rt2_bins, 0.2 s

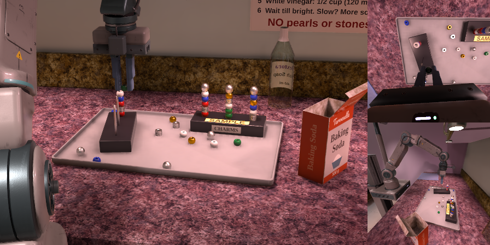R 610 -6 131, 0 0 -100, 0 -100 0, 15. Base. Camera -440 -298 494, 91 14 -39, 15 -99 -1

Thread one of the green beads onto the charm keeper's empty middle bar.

0 132 140 132 128 128 128 228 128 128 128
